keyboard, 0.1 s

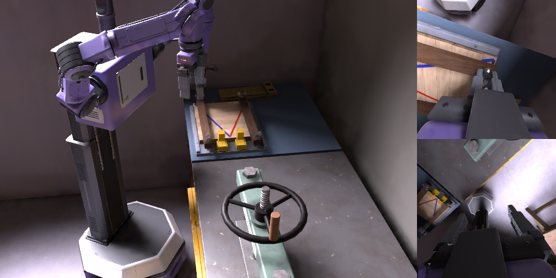R -58 648 1217, 0 100 0, -40 0 -92, 94. L -60 1108 1980, 0 100 0, -23 0 97, 19. Base. Camera 1197, -1 57 82, 100 1 0

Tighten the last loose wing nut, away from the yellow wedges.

L> e10 x19
